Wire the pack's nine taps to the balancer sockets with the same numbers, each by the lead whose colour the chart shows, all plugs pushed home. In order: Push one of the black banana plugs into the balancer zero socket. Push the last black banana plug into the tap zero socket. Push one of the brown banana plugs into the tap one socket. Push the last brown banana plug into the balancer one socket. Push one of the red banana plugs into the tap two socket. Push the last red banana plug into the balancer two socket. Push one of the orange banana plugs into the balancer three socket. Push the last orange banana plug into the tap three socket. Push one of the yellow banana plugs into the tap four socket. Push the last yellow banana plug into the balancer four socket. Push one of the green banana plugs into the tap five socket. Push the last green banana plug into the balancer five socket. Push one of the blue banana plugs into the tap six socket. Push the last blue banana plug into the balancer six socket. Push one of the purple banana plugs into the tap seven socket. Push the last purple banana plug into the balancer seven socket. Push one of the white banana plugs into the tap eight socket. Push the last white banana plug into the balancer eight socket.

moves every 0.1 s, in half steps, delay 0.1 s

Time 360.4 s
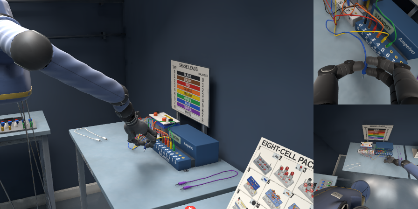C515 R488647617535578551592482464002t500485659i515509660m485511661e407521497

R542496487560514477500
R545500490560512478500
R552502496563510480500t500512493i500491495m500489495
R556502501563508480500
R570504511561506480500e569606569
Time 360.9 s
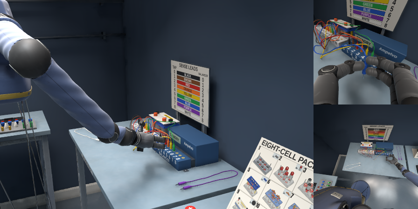C515 R501645615552537577584491447002t500486659i515509660m485511661e405527497

R584506521555506482500t500513492i500489494m500488493e573622584
R584504532538504487500e560606578
R571504532t500514491i500489493m500487493e542570559
R544496522505502496500
R514496510t500515490i500488493m500486492
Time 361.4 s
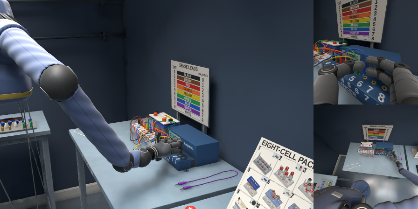C515 R522646621556506583583500444001t500486659i515509660m485511661e420549514

hold
R498498501502502499500
hold
hold
hold
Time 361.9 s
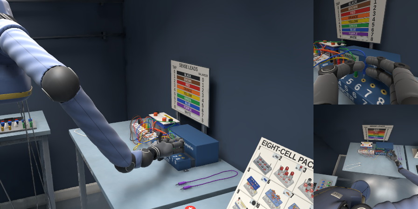C515 R523646621557505582582500443002t500486659i515509661m485511661e421550515

hold
R496500501
R496506499
R497510503
R500510506
R503506509
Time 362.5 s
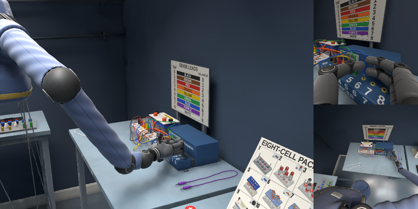C515 R523648622557505582582500443002t500486659i515509661m485511661e421552516

R503504508
R502502506
R502504506
R501504508
R501504508
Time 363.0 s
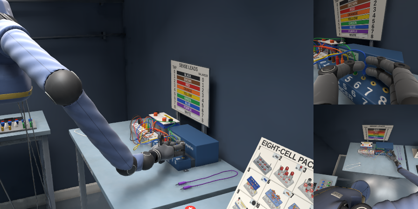C515 R524650623557505582582500443002t500486659i515509661m485511661e422554517

R500504506
R499504503
hold
hold
hold
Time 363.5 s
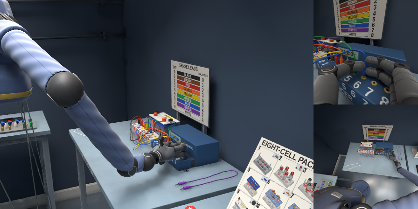C515 R525652624557505582582500443002t500486659i515509661m485511661e423556519

R493504498t500516490i500487492m500485492
R488510496
R489514498
R491516499t500517489m500484491
R494514500
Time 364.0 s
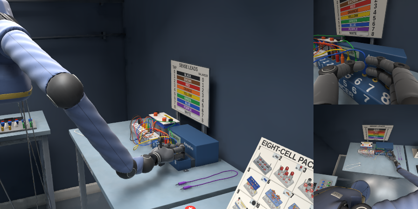C515 R524654624557505582582500443001t500486660i515508661m485511662e422557519

R494518500
R494522500
R494522500e507516514
R493520498
hold
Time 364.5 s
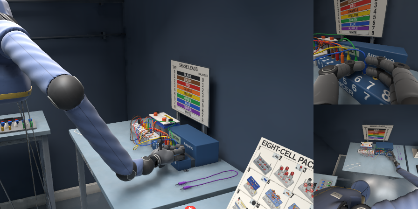C515 R524655624557504582582500443001t500486660i515509661m485511662e423559521

hold
R493512498
R493504498
R493500498t500511492i500493494m500490493
R493498498t500499498i500504498m500502497
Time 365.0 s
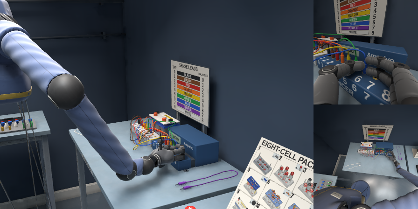C515 R524655624557505582582500443001t500486660i515508661m485511662e423558520

R493496498t500492499i500511499m500510498
Rt500490500i500513500m500511499
Rt500491500m500511500
Rt500497500m500507500
Ri500501500
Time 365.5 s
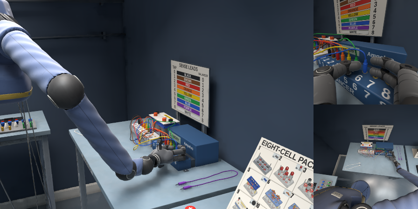C515 R523655623557505582582500443023t500476659i515521660m485522660e423558519

Rm500499500
R495494498
R483482476
R471466455496500499500
R468450439476498494500
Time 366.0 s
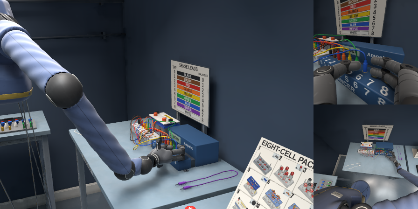C515 R521654620557506582582500443023t500477659i515522660m485522660e422556518

R472438440457496486500
R480440445440490481500
R486448456434486481500
R491456463431480478500
R494464466428472471500
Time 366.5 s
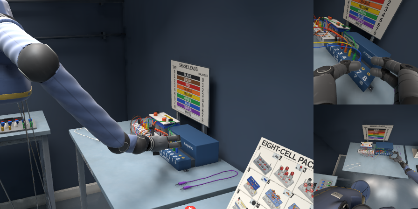C515 R516641606555533577583465456023t500477659i515522660m485522660e410531500

R497468469426464465500
R499472473428458464500
R500474477430454465500
R500478477432450465500
R501478478435444466500
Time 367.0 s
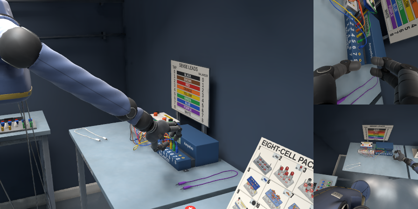C515 R516635597546564562565429525022t500477659i515522660m485522660e400518493

R501480480436442470500
R503484480439438473500
R502486482440436475500
R504488482443432478500
R502488482446430481500
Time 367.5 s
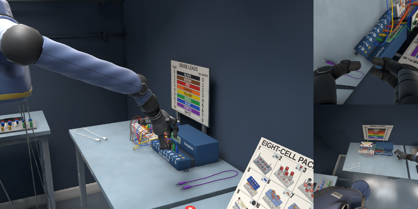C515 R516633591536581546521445580022t500477659i515521660m485522660e402517494

R504490482449428482500
R505492483452424483500
R505492483453422487500e553498534
R503494484456422490500e554500538
R505494483457418492500e557502541
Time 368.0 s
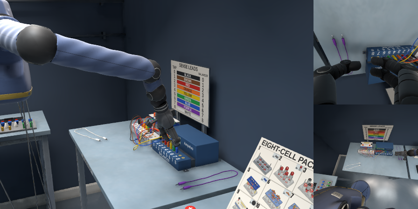C515 R517631585523593527449488585022t500477659i515521660m485522660e413517501

R505500483460416495500e555504542
R505500483463416498500
R505502483467416501500
R505502485469416503500
R503504486472414504500
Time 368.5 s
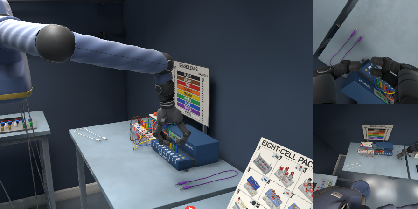C515 R518632579511599509404508526022t500477659i515521660m485522660e424517510

R503506486477418506500e545492541
R503508486481426507500e541490538
R505506490483430506500e536492536
R502512487484426508500e531500533
R501514485486418509500e530502532
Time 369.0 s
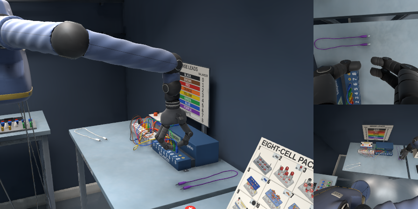C515 R519635575504600498407503463022t500477659i515521660m485522660e431515516

R502520482489412510500e528502530
R502522482493410509500e521504522
R500526483496412508500e514502516
R498532484498412507500
R502532487500412506500
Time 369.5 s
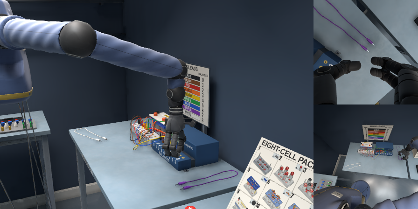C515 R520642570499600492461492408022t500477659i515522660m485522660e436515521

R500538487500414506500
R499540492501420504500
R497544492501426504500
R499546496501442504500
R497546499501460502500e518514521
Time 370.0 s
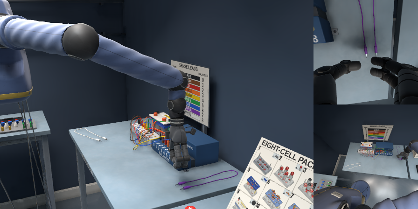C515 R521653567500600492533493406022t500477659i515521660m485522660e437517524

R496530499500480500500
R496508501
R496498499
R496496501500500500500
hold
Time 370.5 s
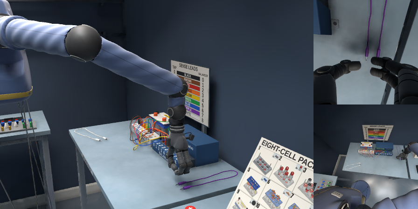C515 R520659567500600492545493411022t500477659i515522660m485522660e439518525

R501498502
R514508503
R530520506
R534532507499502498500
R529538504
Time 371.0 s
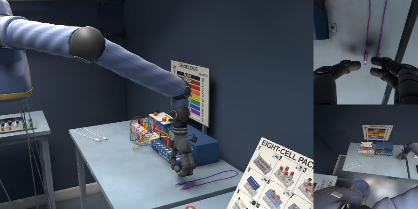C515 R525662568499600492545493411022t500477659i515521660m485522660e442520529

R516540503
R505534502
R496526501
R496516501
R496508501
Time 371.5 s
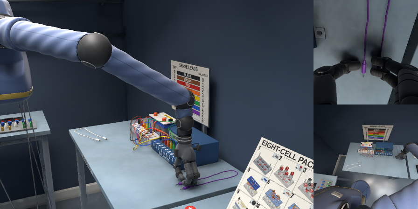C515 R528672568500600492544493411022t500477659i515522660m485522660e446525535

hold
Rm500500501
hold
hold
hold
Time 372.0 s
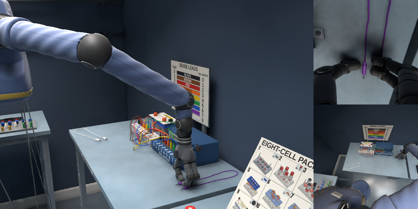C515 R528673568500600491544492411022t500477659i515521660m485521659e446526536

Rt500501500i500499500m500500501
Rt500505500i500495500m500496501
hold
R497496499t500504500i500495500m500496500
Rt500503500i500495500m500495500
R496496501t500503500i500495500m500495500
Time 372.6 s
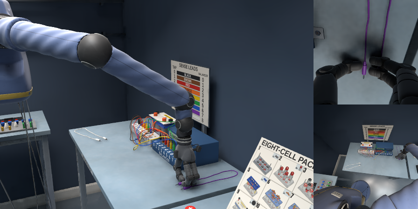C515 R528673568500600491544492411013t500482659i515517660m485517660e446526536

Rt500503500i500495500m500495500
R496496501t500504500i500495500m500495500
Rt500504500i500495500m500495500
Rt500500499i500499500m500500501
Rt500506496i500495497m500495497
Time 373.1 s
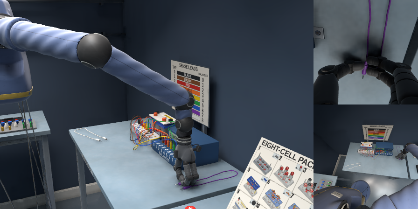C515 R528673568500600492544492411003t500485659i515510661m485512660e446526535

Rt500511493i500491495m500490495
Rt500515491i500488493m500487493
hold
hold
hold
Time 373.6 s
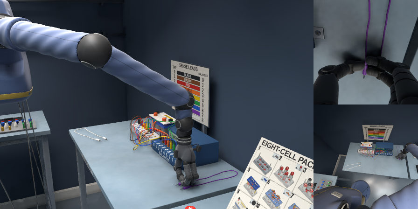C515 R528673568500600492544492411001t500486659i515508660m485512660e446526536

hold
hold
R486468503502504499500
R473440503502510499500
R457424509501532497500
R442426516501556496500
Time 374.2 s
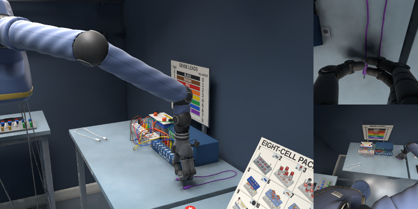C515 R524664569501600492535493407001t500486659i515508660m485512661e441522529

R433432526501572496500e469480460
R430438536501578496500
R431446544499580496500
R431452546499580496500
R433456551501580496500
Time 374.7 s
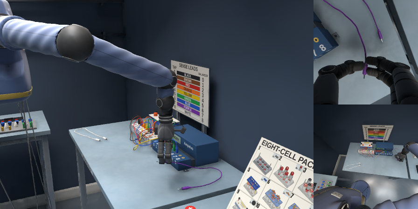C515 R507649578501600492467493406001t500486659i515508660m485512661e433518518

R437458555501578496500
R438460558501576497500e500494500
R442462559502576495500e503494503
R448466561502578495500e503498503
R449470561506580494500e500502500
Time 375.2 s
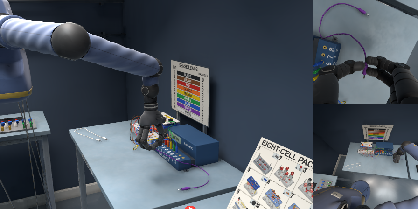C515 R493640591502600493418497443001t500486659i515508660m485512661e431516517

R452468562510582492500
R454470561514584491500
R458472562517586489500
R462476560520586491500
R464478560524584491500
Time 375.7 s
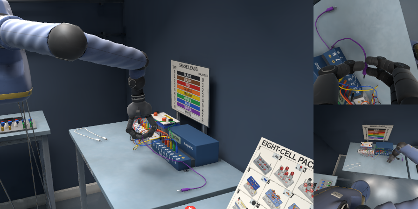C515 R482633607508600501402508516001t500486659i515508660m485512661e429517515

R467478561528584494500e477498476
R470480558530584496500e475500477
R472480557533582497500e473504478
R473482556535580498500e471504472
R475486556539580501500e472504474
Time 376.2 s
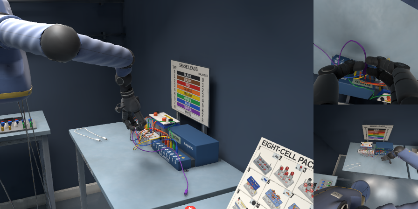C515 R475628622520597516440499580001t500486659i515508660m485512661e425517511

R477486555542578504500e469508473
R480484556546576505500e466502472
R481488554548574508500e468504475
R483488555551572512500
R483490555553570513500
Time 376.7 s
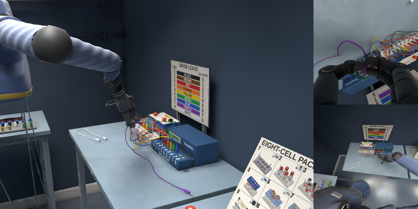C515 R470625638534587536511459590001t500486659i515508660m485512661e419519506

R487492553556568514500
R489494553559566517500
R491496552562562520500
R491496552563558522500
R493496551566556523500
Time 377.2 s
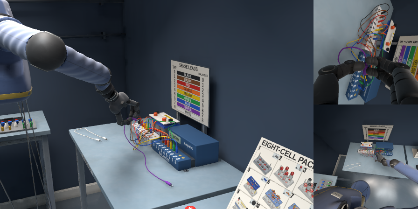C515 R468624651546573551558432545001t500486659i515508660m485512661e415523503

R495498553568552524500
R500502553571548526500e508540512
R502504552573544527500e517552524
R503506556576538528500e522564531
R506512559578532527500e526582542
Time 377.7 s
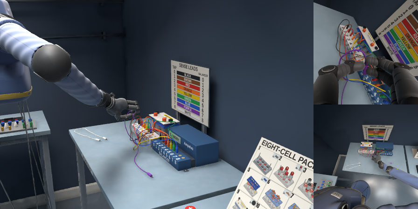C515 R469624666556549566579446473001t500486659i515508660m485512661e418532507

R512518568580526522500e535604562
R519528576581518518500
R532544584571512513500
R543558584556508508500
R553568566533504503500e525596589
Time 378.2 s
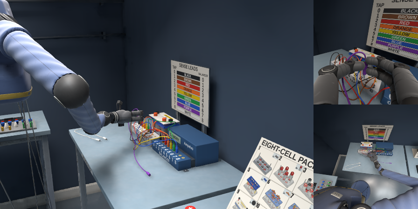C515 R475630685562513578579494438001t500486659i515508660m485512661e427559524

R560570538e519558565
R568550507504502499500e515522535
R566528489e509502514
R544508486
Ri500490494m500488493
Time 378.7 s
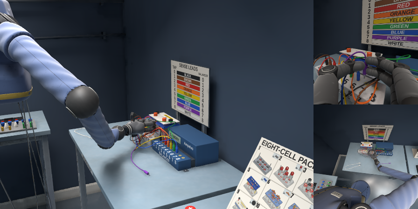C515 R492643691563505578578502437001t500486659i515508660m485512661e431572538

Rt500513492m500488494
Rt500511494i500492496m500490495
R498498501
hold
Ri500492495
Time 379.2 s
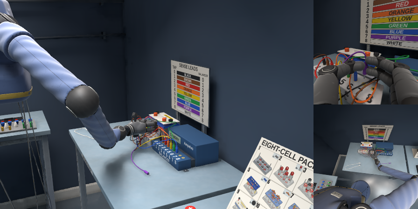C515 R493643690563505578578501437001t500487659i515508660m485512661e432572538

hold
hold
R498498505
R499500509
R500504511
R501508510
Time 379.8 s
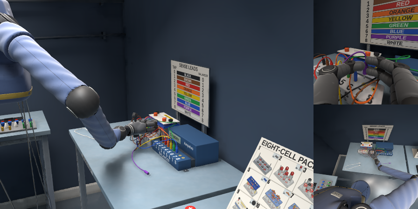C515 R493644691563505578578501437001t500487659i515508660m485512661e432572539

R501514508
R499516503
R497516499
R497512497
R496510495
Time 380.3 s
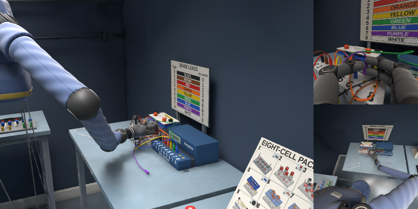C515 R493648692563505578578501437001t500487659i515508660m485512661e432575541

R496508495
R497506499
R499506504
R499506504
R499506503
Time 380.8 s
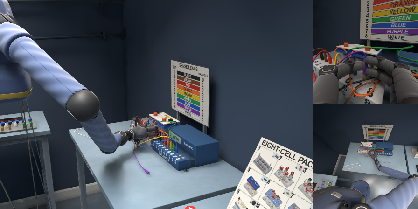C515 R494651692563505578578501437001t500487659i515508660m485512661e431577542

Re506498504
hold
Rt500512492i500491494m500488494
Rt500514491i500489493m500487493
Rt500516490i500488493m500486492
R494502502m500485492
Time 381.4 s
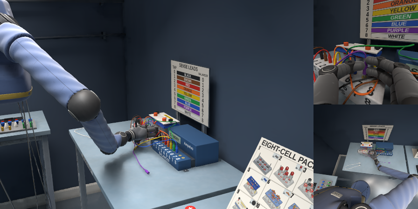C515 R494652692563505578578501437001t500487659i515508660m485512661e432577543

R492506501t500516489i500487492
R494512500
R494516502t500516489
R496514501
R496516499
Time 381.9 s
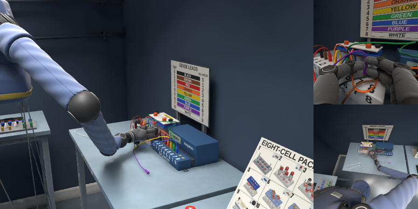C515 R493654692563505577578501437001t500487659i515508661m485512661e431578543

R496520499
R494524500498500501500
R496520499
hold
hold
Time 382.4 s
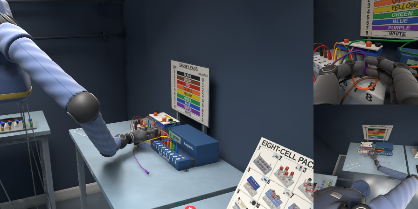C515 R493655692563505577577500437001t500487659i515508661m485512661e431579544

hold
R495512498
R495506498
R495502498t500510493i500493495m500490494
R493500498t500499497i500505498m500501497
R493496498t500491500i500511499m500509498
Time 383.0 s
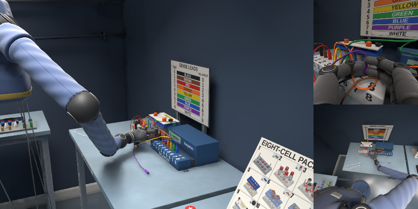C515 R493655692563506577577500437001t500487659i515508660m485512661e431579544

Rt500489501i500513500m500510499
R495494498t500490501i500511501m500510500
Rt500493500i500505501m500508501
Rm500506501
hold
